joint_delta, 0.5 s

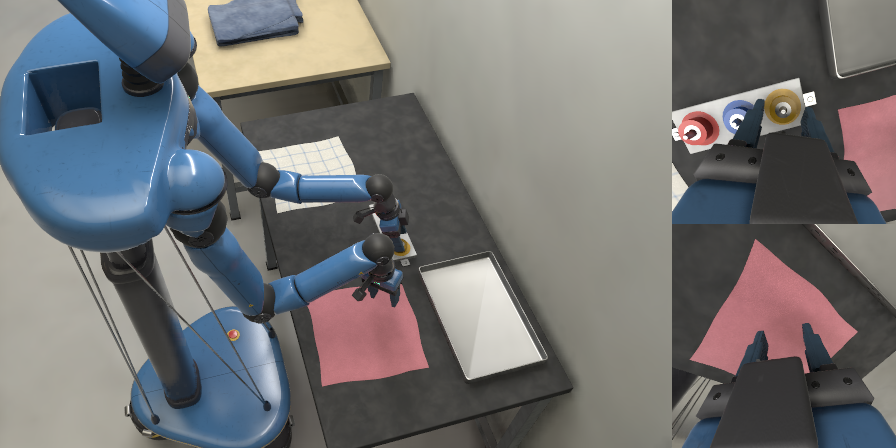R joints 1 9 111 0 -112 -46, 500 -225 100, 15 -1 -99, 70 -71 11, 51. L joints -24 26 76 -1 -82 0, 617 -25 56, 32 -13 -94, -41 -91 -1, 54. Torso joints 732. Base. Camera 123 -1029 1508, 18 60 -78, 96 -26 2

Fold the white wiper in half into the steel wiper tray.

R438518468499500509500 L560495569538400302500 B500500500
